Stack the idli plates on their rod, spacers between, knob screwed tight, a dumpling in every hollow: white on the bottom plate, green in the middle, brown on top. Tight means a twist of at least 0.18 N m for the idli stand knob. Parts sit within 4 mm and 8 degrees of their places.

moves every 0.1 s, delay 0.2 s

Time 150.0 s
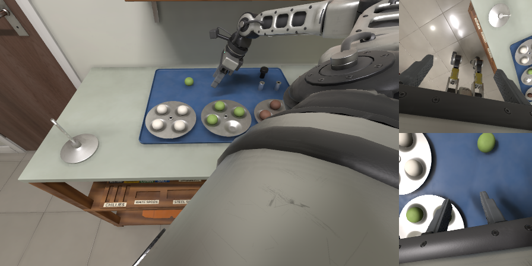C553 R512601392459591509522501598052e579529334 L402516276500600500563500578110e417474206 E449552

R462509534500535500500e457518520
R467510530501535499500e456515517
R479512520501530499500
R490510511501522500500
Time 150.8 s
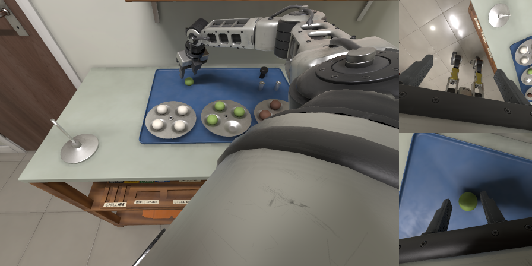C553 R487608412478590537586500551052e552542346 L402516276500600500563500578110e417474206 E449552

R501509500499499499497
R501518499
R500519499499500500497
R500514500500500500500
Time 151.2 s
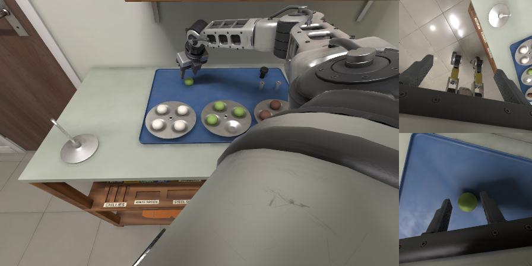C552 R488610413479591536586500551050e552542346 L402516276500600500563500578110e417474206 E449552

R500508500500500500497
R500505500
R500502500500500500497
hold
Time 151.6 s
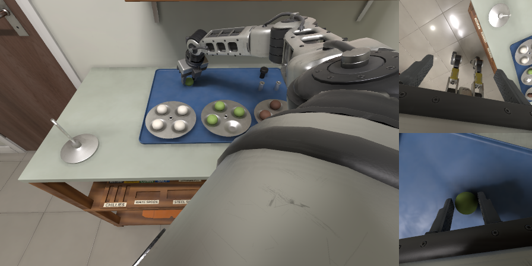C553 R488616412479591536586500551044e550545346 L402516276500600500563500578110e417474206 E449552

R500500500500500500497
hold
R500499500500500500497
hold
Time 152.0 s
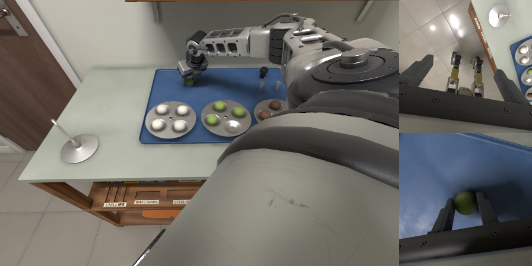C553 R487617412479591536586500551039e550545346 L402516276500600500563500578110e417474206 E449552

hold
R500500500500500500497
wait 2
R502489498
R504478494500499500497
R510472484500493500500
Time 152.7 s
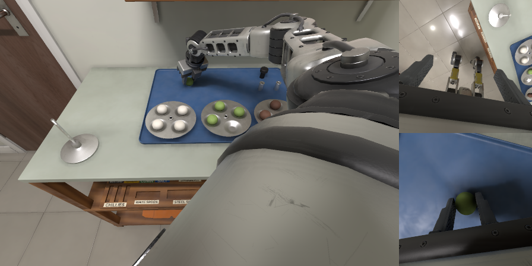C553 R488617412479591536586500551036e550545346 L402516276500600500563500578110e417474206 E449552

R516474473500487500500
R520480466500483500500
R521487463500481500500
R521492463500481500500
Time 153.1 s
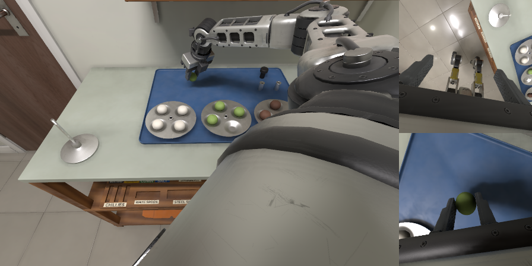C553 R493605404474591533579500562034e560539344 L402516276500600500563500578110e417474206 E449552

R522495463500481500497
R522498463499481500500
R522499463499481500500
R522500463499481500500
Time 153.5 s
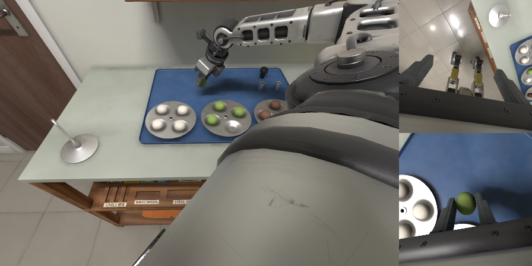C553 R502602388466591525559499581034e576531336 L402516276500600500563500578110e417474206 E449552

R522500464500481501500e522485478
R521501464500481501500e521488477
R520501465500481500500
R520502466499481500500
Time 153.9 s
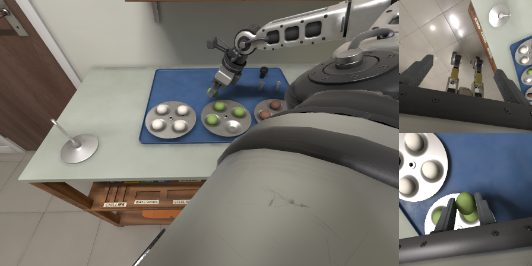C553 R512602372460591515534500594033e586523327 L402516276500600500563500578110e417474206 E449552

R520503467499481500500
R519503468500481500500
R518504470500481500500
R516506474500481500500
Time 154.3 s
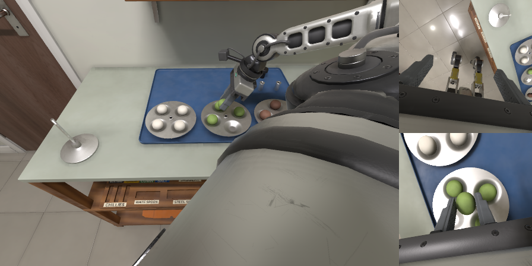C553 R520603357458591503506500600033e593518318 L402516276500600500563500578110e417474206 E449552

R514507478500482500500
R509508485500486500500
R505507492500490500500
R502504497
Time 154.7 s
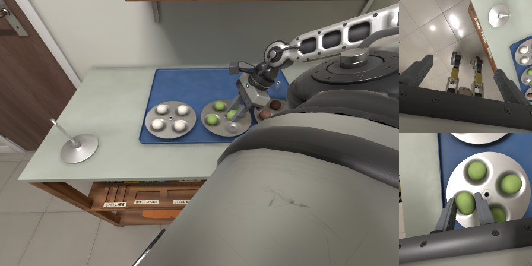C553 R527605347458590492480500598033e596516313 L402516276500600500563500578110e417474206 E449552

R500501499499498499500
R500500500
R500500501500500500500
hold
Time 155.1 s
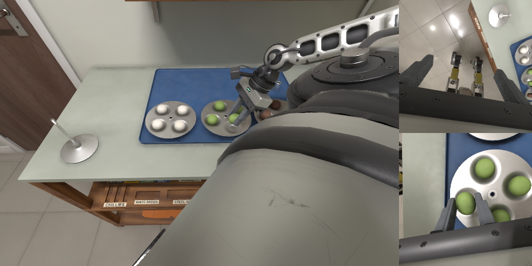C553 R528607345459591488473500596033e596517313 L402516276500600500563500578110e417474206 E449552

R500501500
R500508500
R501515500501500500500
R501517500
R500514500
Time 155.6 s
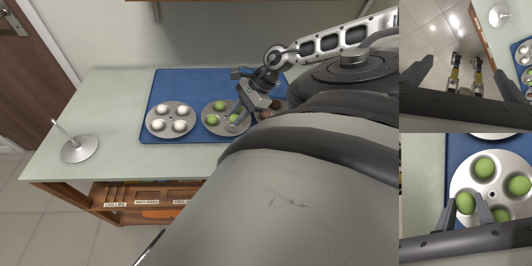C552 R528608346459590489473500596033e596517314 L402516276500600500563500578110e417474206 E449552

R500509500
R500505500500500500519
hold
R500501500
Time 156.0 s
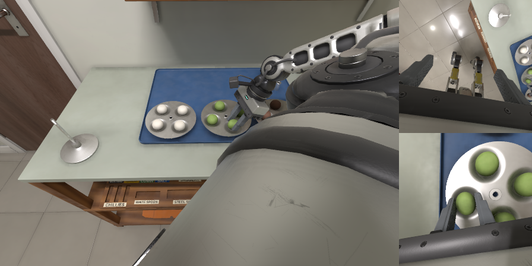C553 R528614346459591489473499596033e594519317 L402516276500600500563500578110e417474206 E449552

hold
hold
hold
R497489501
R491479502500502500500e504498493
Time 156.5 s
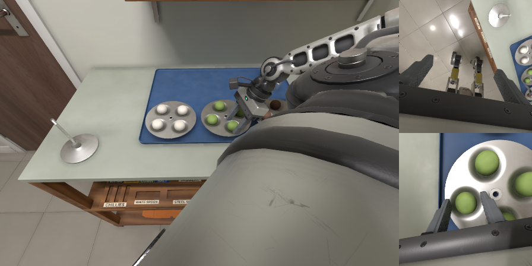C553 R528615346459591489473499596052e594519317 L402516276500600500563500578110e417474206 E449552

R477475505500507500500e501500499
R461478508500513501497
R451485510500516502500
R447492510500518502497
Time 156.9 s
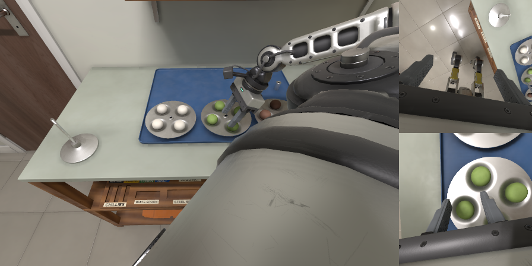C552 R521606347458591492480499598052e595518316 L402516276500600500563500578110e417474206 E449552

R446497510500519502500
R447499511500519502497
R449502511500519502500
R451503511500520501497
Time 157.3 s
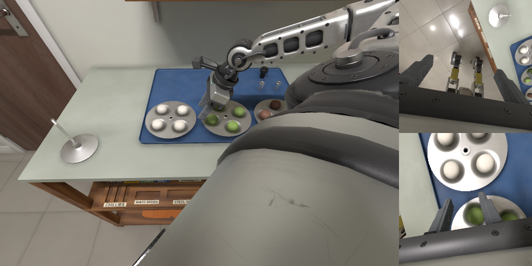C553 R498603351456589503506499600043e587523327 L402516276500600500563500578110e417474206 E449552

R456505510500519501500
R463507508500517502497
R475508506501514502500
R487508503501510501497
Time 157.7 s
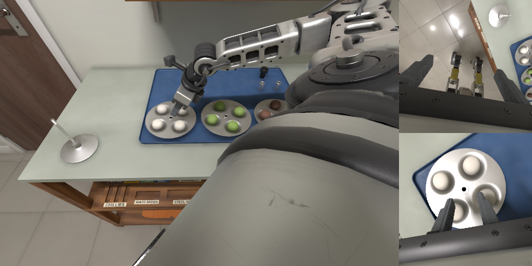C553 R478605356457589515533500594037e572534339 L402516276500600500563500578110e417474206 E449552

R495505501500506500500
R499502500
hold
hold
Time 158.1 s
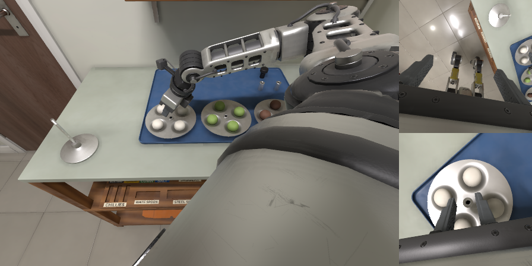C553 R472608357458588521545499589034e565539342 L402516276500600500563500578110e417474206 E449552

hold
R500508500500499500497
R500515500
R501516500e495500502
R501512500e497501501
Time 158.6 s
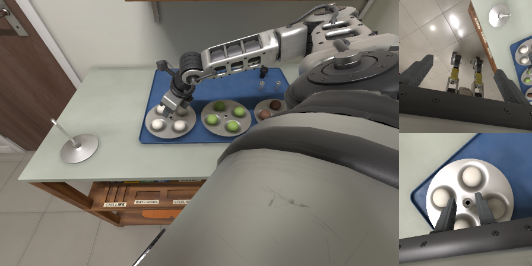C552 R472610357458588521544499590034e565539342 L402516276500600500563500578110e417474206 E449552

R500508500e497501501
R500506500e500503500
R499503501e500502500
hold
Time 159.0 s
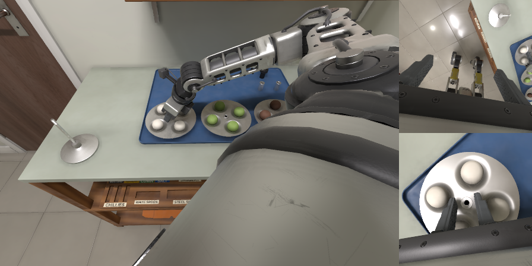C553 R473615357458588521544500590031e563540343 L402516276500600500563500578110e417474206 E449552

R500501500499500500469
hold
R501501500500500500500
hold
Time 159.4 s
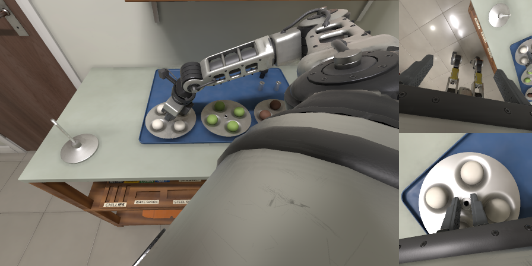C552 R472615357458588520544500590019e563541343 L402516276500600500563500578110e417474206 E449552

hold
hold
R500490500
R499477499
R493461499
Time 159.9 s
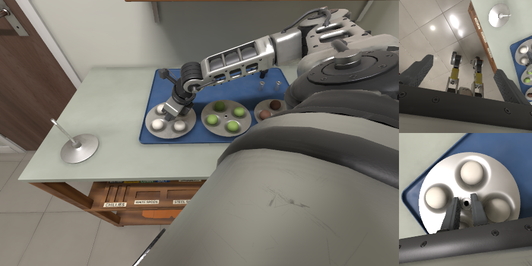C552 R472615357457588521544500590019e563541343 L402516276500600500563500578110e417474206 E449552

R489453496
R482451493
R475455490
R466462486
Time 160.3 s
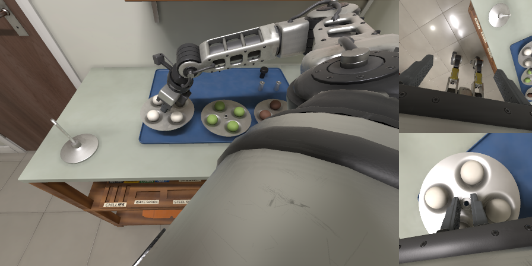C553 R470601356458588521544500590019e564537343 L402516276500600500563500578110e417474206 E449552

R461469484e460501512
R457476483e453501511
R455481482e451499509
R453485481e448501505
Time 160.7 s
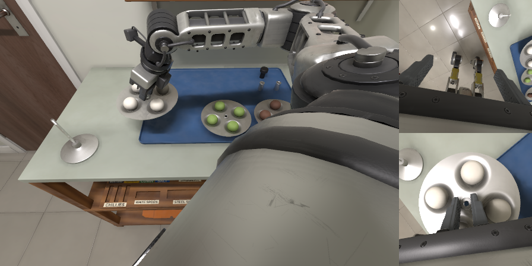C553 R457585350458588521544500590019e552538347 L402516276500600500563500578110e417474206 E449552

R452487480e448501501
R452491480
R452493481
R452494480
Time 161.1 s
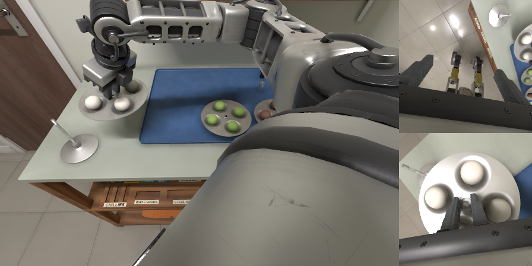C553 R437578342458588520544500590019e529538349 L402516276500600500563500578110e417474206 E449552

R452495480
R454498481
R457501482
R467505486
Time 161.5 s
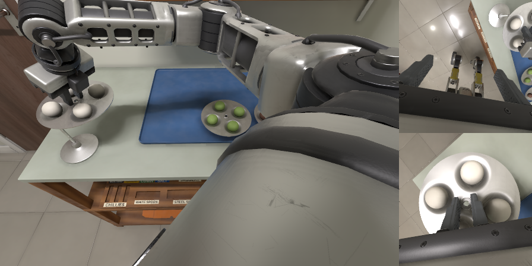C553 R416575334458589521544500590019e507538344 L402516276500600500563500578110e417474206 E449552

R478508491
R490509497
R498508500
R500505500
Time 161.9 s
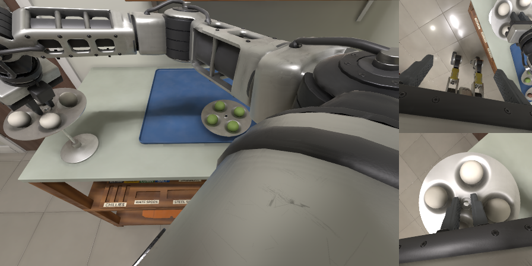C552 R401578328458588521544500590019e493538337 L402516276500600500563500578110e417474206 E449552

R500501500
hold
hold
R501504500
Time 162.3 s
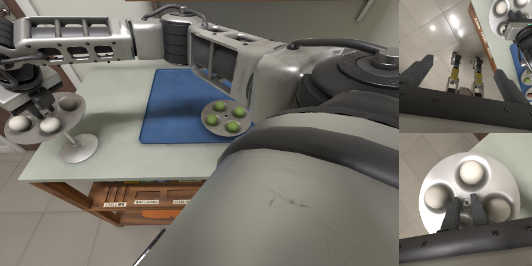C553 R400580327458588521544500590019e492539337 L402516276500600500563500578110e417474206 E449552

R500509499
R500509499
R500505499
R500504500
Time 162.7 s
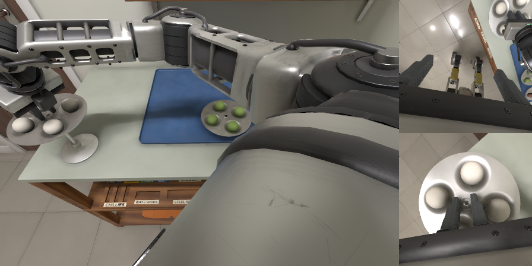C553 R400582327458588521544500590019e492540337 L402516276500600500563500578110e417474206 E449552

R500505500
R500508500
R500512500
R501520500
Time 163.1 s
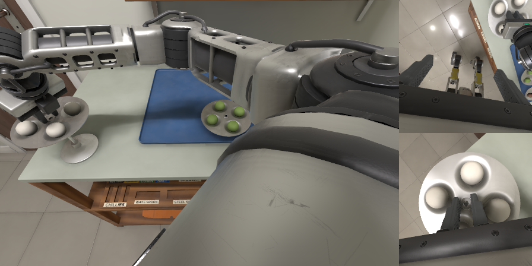C553 R400585327458588521544500590019e492541336 L402516276500600500563500578110e417474206 E449552

R501528499
R500533500
R500532500
R500532500
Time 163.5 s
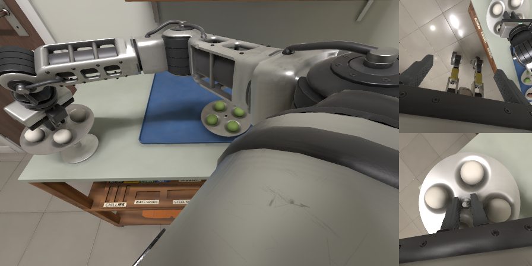C553 R400594327458588521544500590019e493546336 L402516276500600500563500578110e417474206 E449552

R500531500
R500521500
R501509499
R501502499
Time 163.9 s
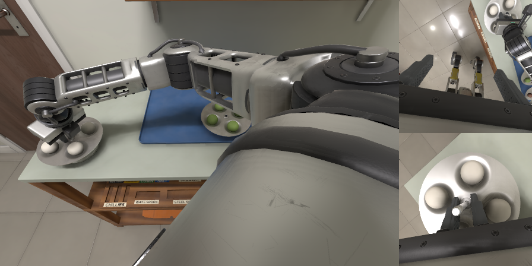C553 R400608327458588521544500590019e493552334 L402516276500600500563500578110e417474206 E449552

R500501500500500500512
hold
hold
hold
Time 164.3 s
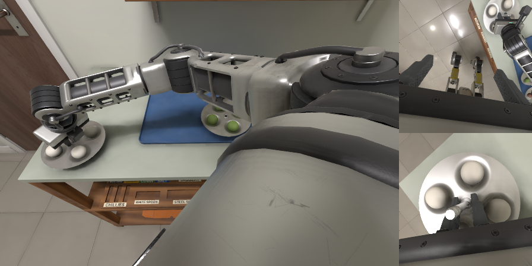C553 R400611327458588521544500590031e493554333 L402516276500600500563500578110e417474206 E449552

hold
hold
R500490500
R500477500
R500462500e499479507
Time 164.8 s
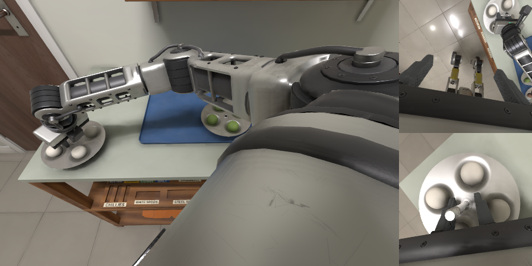C553 R400611327458588521544500590031e493554333 L402516276500600500563500578110e417474206 E449552

R500453500
R501448501
R505449502
R519458509500501500500
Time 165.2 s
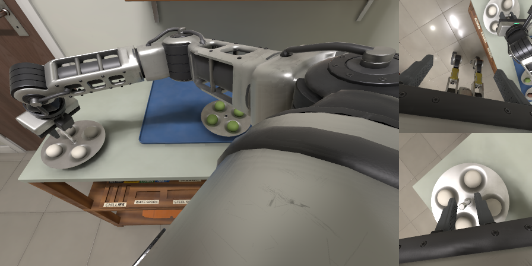C553 R400596327458588521544500590031e493546336 L402516276500600500563500578110e417474206 E449552

R533470516500502501500
R543483521500502501500
R547492522501502501500
R549498522501502501500
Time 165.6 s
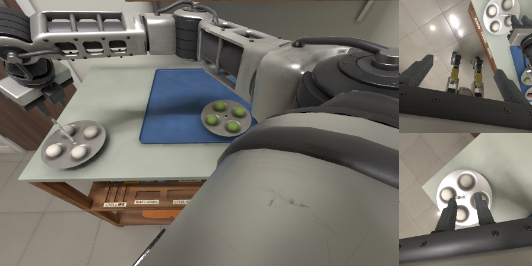C552 R408578331457588522545500589031e500538341 L402516276500600500563500578110e417474206 E449552

R549500522501502502500
R548502523500502501500
R548503523500502501500
R548504523501502501500
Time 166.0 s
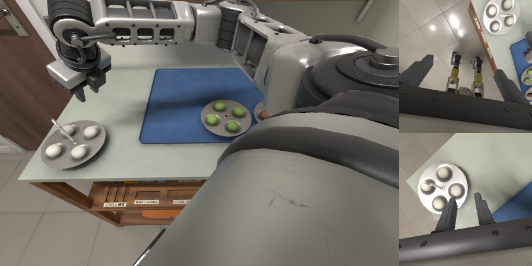C553 R429575340456586524548500588031e521538348 L402516276500600500563500578110e417474206 E449552

R549504522501502501503
R548504522500502501500
R548504522500502501500
R548505523501502501500
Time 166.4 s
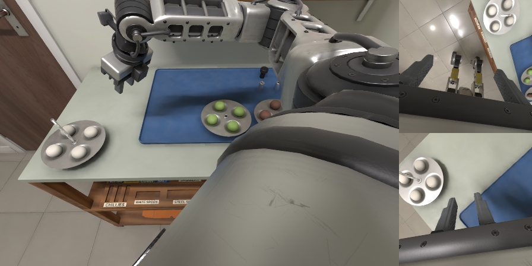C553 R450577350455585526550500586034e545537348 L402516276500600500563500578110e417474206 E449552

R548505523
R548505522501502501500
R548505522501502501500
R549506522501502501500
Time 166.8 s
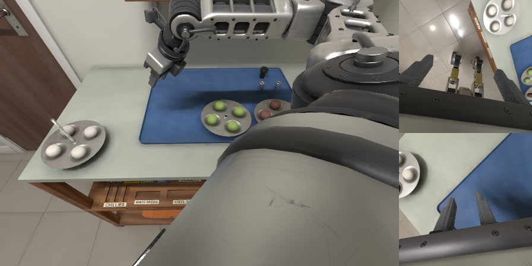C553 R471579360454584528552500585034e568533341 L402516276500600500563500578110e417474206 E449552

R549507523500502501500e533486472
R548507523500502501500
R547506522501502501500
R548508522501502501500
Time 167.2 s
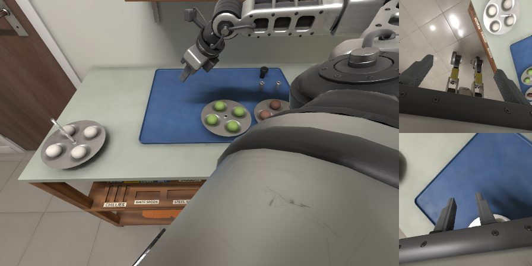C553 R492581370453583530555500584034e585526329 L402516276500600500563500578110e417474206 E449552

R548508522501502501500
R548508522501502501500
R548508522501502501500e512501482
R548509523501502501500
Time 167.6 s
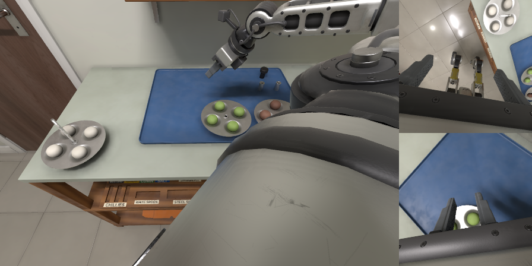C553 R512584379453582533558500582034e594521318 L402516276500600500563500578110e417474206 E449552

R547510522501502501500
R547511522501502501500
R547512522502502501500
R547515522502502501500
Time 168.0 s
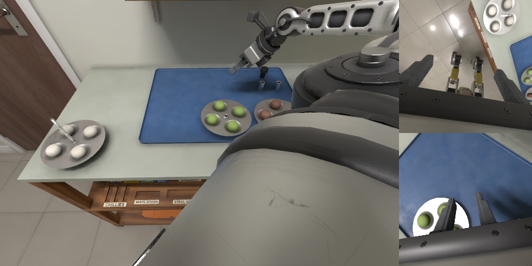C553 R533588389452580535560501580034e597521312 L402515276500600500563500578110e417474206 E449552

R545517521502502501500e501517501
R541522519501503501500e498520505 Le499499500
R535526517501503501500
R523526511502502501500
